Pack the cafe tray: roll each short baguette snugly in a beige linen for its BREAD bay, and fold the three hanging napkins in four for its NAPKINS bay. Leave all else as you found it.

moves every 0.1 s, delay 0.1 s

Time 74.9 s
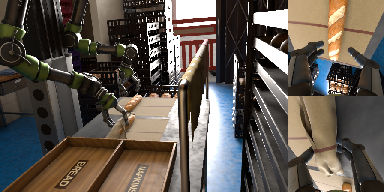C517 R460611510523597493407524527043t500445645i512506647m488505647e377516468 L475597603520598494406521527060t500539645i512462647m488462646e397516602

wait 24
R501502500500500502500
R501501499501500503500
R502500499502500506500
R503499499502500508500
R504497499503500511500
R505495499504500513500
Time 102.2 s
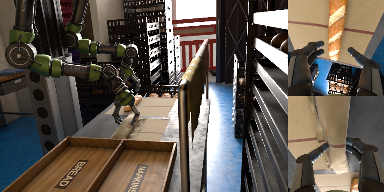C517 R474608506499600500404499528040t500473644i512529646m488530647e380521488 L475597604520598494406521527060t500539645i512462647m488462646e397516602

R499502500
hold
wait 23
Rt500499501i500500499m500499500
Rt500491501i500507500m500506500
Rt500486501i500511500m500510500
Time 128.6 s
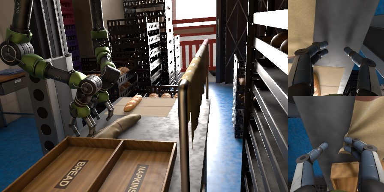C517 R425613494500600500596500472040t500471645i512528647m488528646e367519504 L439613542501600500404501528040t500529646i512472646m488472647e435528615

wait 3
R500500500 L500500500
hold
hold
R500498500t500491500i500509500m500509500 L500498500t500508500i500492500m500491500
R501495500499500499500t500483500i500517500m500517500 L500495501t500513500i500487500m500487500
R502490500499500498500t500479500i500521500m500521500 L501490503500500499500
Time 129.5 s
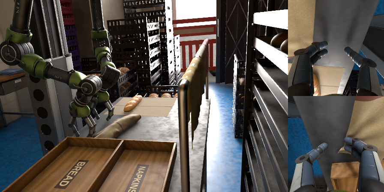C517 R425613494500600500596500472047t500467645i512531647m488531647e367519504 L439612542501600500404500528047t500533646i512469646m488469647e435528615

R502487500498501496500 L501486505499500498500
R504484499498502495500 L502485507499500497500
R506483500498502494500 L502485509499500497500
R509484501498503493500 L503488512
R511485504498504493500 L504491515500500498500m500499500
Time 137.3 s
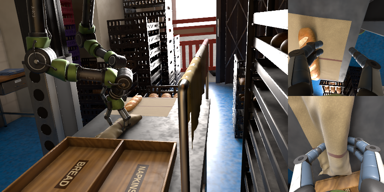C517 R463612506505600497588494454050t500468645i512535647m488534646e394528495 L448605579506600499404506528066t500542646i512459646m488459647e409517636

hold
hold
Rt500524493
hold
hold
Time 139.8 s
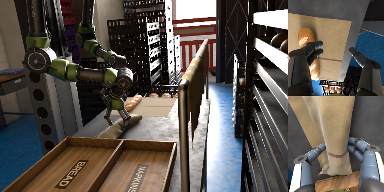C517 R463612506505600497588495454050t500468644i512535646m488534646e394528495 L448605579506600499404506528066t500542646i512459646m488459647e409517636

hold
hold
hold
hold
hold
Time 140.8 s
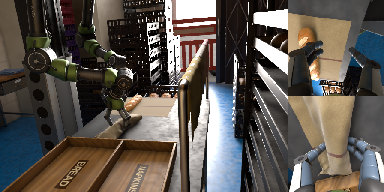C517 R463612506505600497588495454050t500468644i512535646m488534646e394528495 L448605579506600499404506528066t500542646i512459646m488459647e409517636

hold
hold
hold
hold
hold
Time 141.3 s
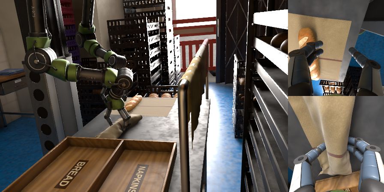C517 R463612506504600497588495454050t500468644i512535646m488534646e395528495 L448605579506600499404506528066t500542646i512459646m488459647e409517636

Ri500479495
hold
hold
hold
hold
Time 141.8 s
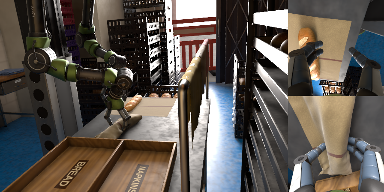C517 R463612506505600497588495454050t500468644i512535646m488534646e394528495 L448605579506600499404506528066t500542646i512459646m488459647e409517636

hold
hold
hold
hold
hold
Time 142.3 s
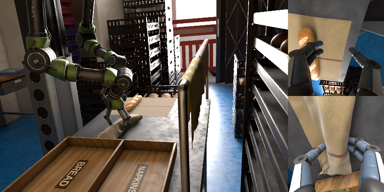C517 R463612506505600497588494454050t500468644i512535646m488534646e394528495 L448605579506600499404506528066t500542646i512459646m488459647e409517636

hold
hold
hold
hold
hold
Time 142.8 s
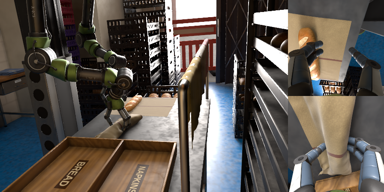C517 R463612506505600497588495454050t500468644i512535646m488534646e394528495 L448605579506600499404506528066t500542646i512459646m488459647e409517636

hold
hold
hold
hold
hold
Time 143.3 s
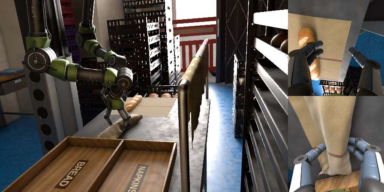C517 R463612506505600497588495454050t500468644i512535646m488534646e394528495 L448605579506600499404506528066t500542646i512459646m488459647e409517636

hold
hold
hold
hold
hold
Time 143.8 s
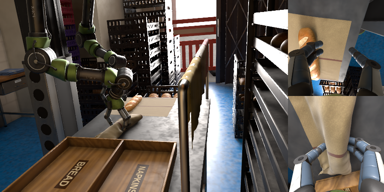C517 R463612506505600497588494454049t500468644i512535646m488534646e394528495 L448605579506600499404506528066t500542646i512459646m488459647e409517636

hold
hold
hold
hold
hold
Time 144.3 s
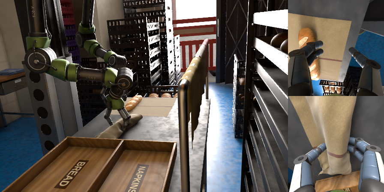C517 R463612506504600497588495454049t500469644i512536646m488534646e394528495 L448605579506600499404506528066t500542646i512459646m488459647e409517636

R500502500
hold
hold
hold
hold
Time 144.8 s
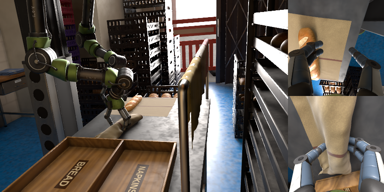C517 R463612506504600497588495454049t500469644i512536646m488534646e395528495 L448605579506600499404506528066t500542646i512459646m488459647e409517636

hold
hold
R500501500
R500499501499499499500
R501495501499499498500
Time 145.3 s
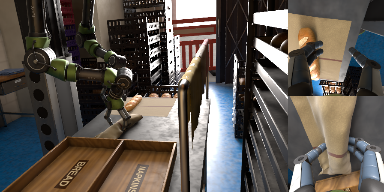C517 R463612506505600497588494454049t500469644i512536646m488534646e394528495 L448605579506600499404506528066t500542646i512459646m488459647e409517636

R500493502498499497500
R501490502498499495500t500522494
R500487502497499494500t500521494i500480496m500481496
R501483501496499492500m500482496
R501480500496499491500t500520494
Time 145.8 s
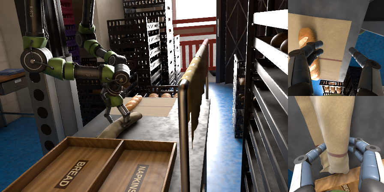C517 R464608507512599494588487455048t500469644i512535647m488534646e391527494 L448605579506600499404506528066t500542646i512459646m488459647e409517636

R502475498495498490500t500520495
R505470494495497490500
R508467489495496489500i500481496
R510467485495496489500
R510471483495496490500
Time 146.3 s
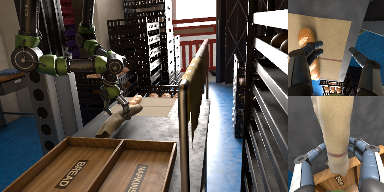C517 R466597505527596488587471460049t500468644i512534647m488534646e383525492 L448605579506600499404506528066t500542646i512459646m488459647e409517636

R510477481496496491500t500520495m500483497
R510484478497496494500i500482496
R510488475498497496500
R510491471498497497500
R510492468499497498500
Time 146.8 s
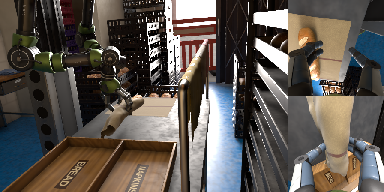C517 R471588496537592485585460466049t500468644i512534647m488534647e379524495 L448605579506600499404506528066t500542646i512459646m488459647e409517636

R509493465499497498500t500519495
R508493463499497498500
R506494461498497498500
R504495461499497498500i500483496
R501497461499497498500
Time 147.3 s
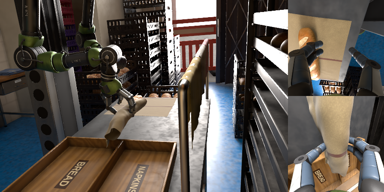C517 R475586480541590486586457471049t500468644i512534647m488534647e382525501 L448605579506600499404506528066t500542646i512459646m488459647e409517636

R498497463499497498500m500484496
R495498464
R492498466499498499500
R490499467
R488499468
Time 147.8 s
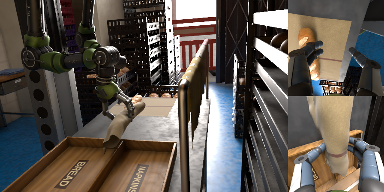C517 R474585465543589488586455475048t500468644i512534647m488534647e387526506 L448605579506600499404506528066t500542646i512459646m488459647e409517636

R487499467499499500500
R486499467
R485500467499499500500
R484500467
R484499468499499500500
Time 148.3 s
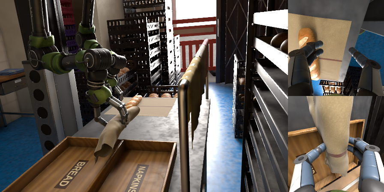C517 R468585450544589488586455476048t500468644i512534647m488534646e392527508 L448605579506600499404506528066t500542646i512459646m488459647e409517636

R484499468
R483499469
R483499470500499500500
R482499472
R481500474500500501500
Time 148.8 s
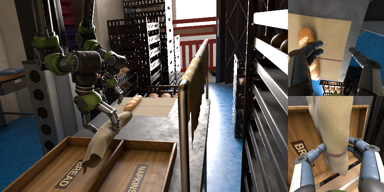C517 R462585437544589488586454478048t500468644i512534647m488534646e398528507 L448605579506600499404506528066t500542646i512459646m488459647e409517636

R480501477
R481500479m500484497
R481501482500500501500
R481501484
R482501486
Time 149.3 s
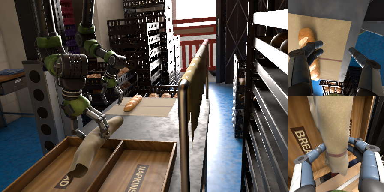C517 R454585427543589489587455478048t500469644i512534647m488533646e402528505 L448605579506600499404506528066t500542646i512459646m488459647e409517636

R483500488
R486500491
R488500493
R491500495500500501500
R494500496t500518496
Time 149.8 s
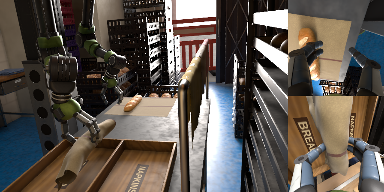C517 R448586422543590489587456478048t500469644i512534647m488533646e404528504 L448605579506600499404506528066t500542646i512459646m488459647e409517636

hold
hold
hold
Rm500485497
hold
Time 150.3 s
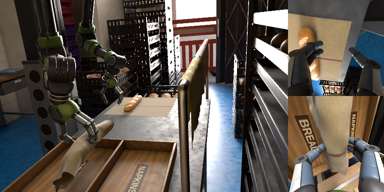C517 R447586421542590489587456478048t500468645i512533647m488533646e404529503 L448605579506600499404506528066t500542646i512459646m488459647e409517636

Ri500484497
hold
hold
R499500501
R499502501
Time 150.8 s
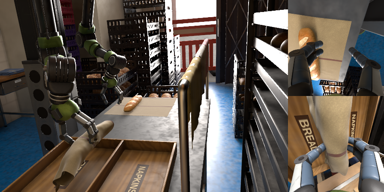C517 R447586421542590489587456478048t500468645i512533647m488533646e404529503 L448605579506600499404506528066t500542646i512459646m488459647e409517636

R500504501t500517496i500485497
R500506502
R500508502500500501500
R500510503m500486497
R500511503
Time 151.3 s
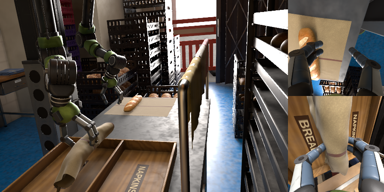C517 R447589422542590489587457478048t500468645i512533647m488533646e404529503 L448605579506600499404506528066t500542646i512459646m488459647e409517636

R500512503501500501500
R500512502
R499513502501500501500
R498512502500500502500
R497511502500500502500
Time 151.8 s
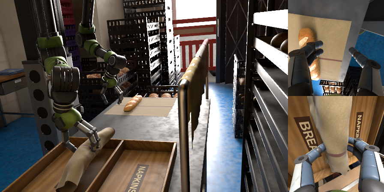C517 R447594423540591490588458477048t500468645i512533647m488533646e404529503 L448605579506600499404506528066t500542646i512459646m488459647e409517636

R494510502500500502500
R491509503501500502500
R488509504501500503500
R486508504501500503500
R485508504501500503500
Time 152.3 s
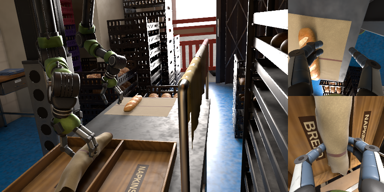C517 R444598424538592490589461477048t500468645i512533647m488533646e404529503 L448605579506600499404506528066t500542646i512459646m488459647e409517636

R486507504501500503500
R486507505501500503500
R486507505501500504500
R486507505501500505500
R487506504501500505500
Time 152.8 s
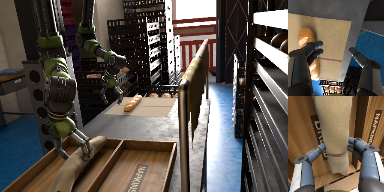C517 R438602425532594492591467477048t500468645i512533647m488533646e404528505 L448605579506600499404506528066t500542646i512459646m488459647e409517636

R487506504501500505500
R487506504501500504500
R487506504501500505500
R488505503502500505500
R489504503502500505500
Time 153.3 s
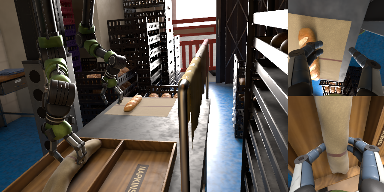C517 R432605427525596493593474476048t500469645i512533647m488533646e404528505 L448605579506600499404506528066t500542646i512459646m488459647e409517636

R489504502502500505500
R490504503501500506500
R490504503501500506500
R491503503501500506500
R492503503502500505500
